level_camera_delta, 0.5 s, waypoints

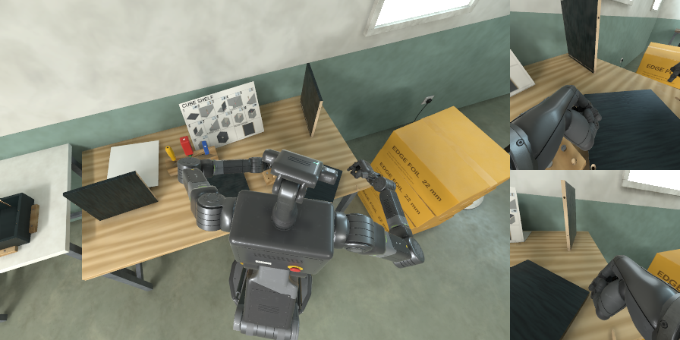R 464 1184 700, -51 81 30, 22 -21 95, 0, tips 21 44 81, 17 48 124, 6 43 75, -10 40 66, -22 39 60. L 148 1185 721, 62 77 -14, -27 4 -96, 0, tips 21 -44 80, 18 -47 124, 6 -44 74, -10 -40 67, -22 -39 59. Base. Camera 2033, -1 86 51, 100 2 0

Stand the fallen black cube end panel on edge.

R496533505500499500500t500500500i500500500m500500500r500500500l500500500 L509533598500498500500t500500500i500499500m500500500r500500500l500500500 B500500500
